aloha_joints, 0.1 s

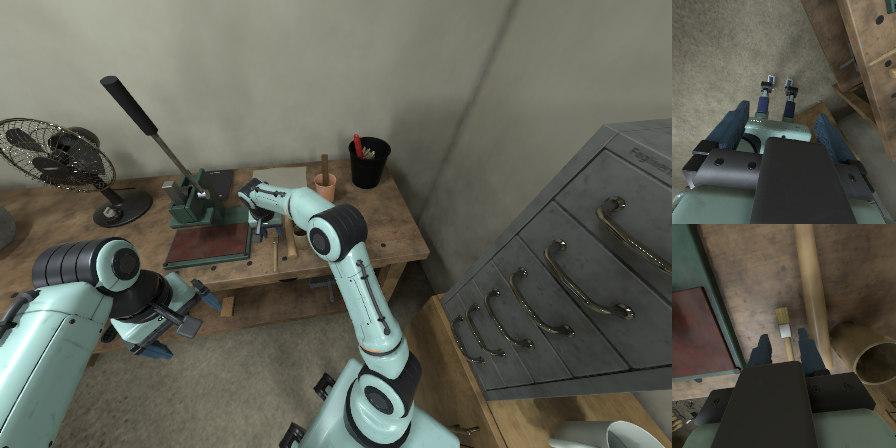R joints 0 26 -7 76 -24 61 45, 466 -323 56, 12 -12 -98, -71 -71 0, 40. L joints -44 16 0 82 -20 91 44, 297 -1 233, 0 0 -100, 0 -100 0, 94. Torso joints 286. Camera 1 -62 684, 38 -52 -77, -81 -59 0
[-0.774, 0.279, -0.007, 1.423, -0.348, 1.581, 0.764, 1.00, -0.003, 0.453, -0.129, 1.322, -0.424, 1.068, 0.791, 0.42, 0.286]

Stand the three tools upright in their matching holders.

[-0.774, 0.278, -0.007, 1.424, -0.349, 1.581, 0.764, 1.00, 0.013, 0.495, -0.140, 1.357, -0.432, 0.992, 0.804, 0.42, 0.286]
